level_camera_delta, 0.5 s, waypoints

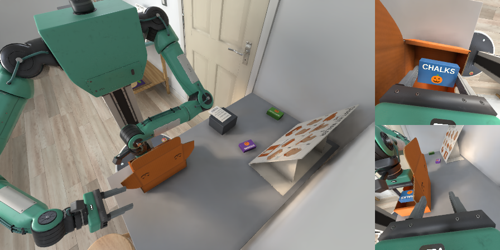R -247 603 196, 76 42 49, 55 0 -84, 59. L -228 696 379, 0 100 0, -55 0 84, 89. Base. Camera 1557, -4 75 66, 100 5 0

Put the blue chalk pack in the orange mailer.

R501500501500500500500 L497562495499500501494 B500500500
